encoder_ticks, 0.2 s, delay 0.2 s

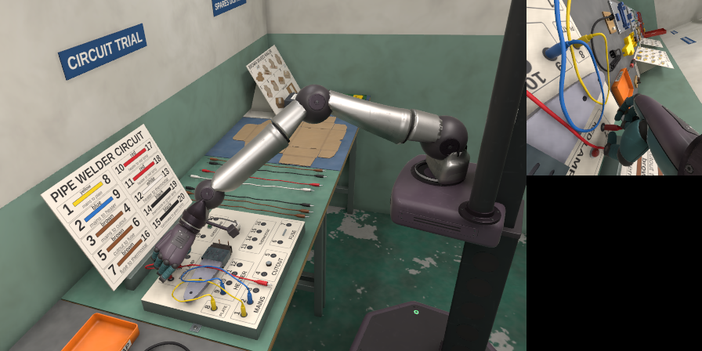R joints -26 72 28 55 9 17 -93, 610 522 841, 49 11 -86, -19 98 2, 12, tips 17 28 107, 17 66 108, 6 43 74, -10 40 65, -22 39 60. Torso joints 683. Base. Camera -59 1083 1591, 46 -73 -50, -86 -50 -7
1748,2870,2368,2670,2150,2242,992,12,17,28,107,17,66,108,6,43,74,-10,40,65,-22,39,60,683,0,0,2048

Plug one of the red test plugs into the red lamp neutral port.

1697,2910,2284,2482,2187,2484,1184,12,17,28,107,17,65,108,6,43,75,-11,40,67,-21,39,60,683,0,0,2048
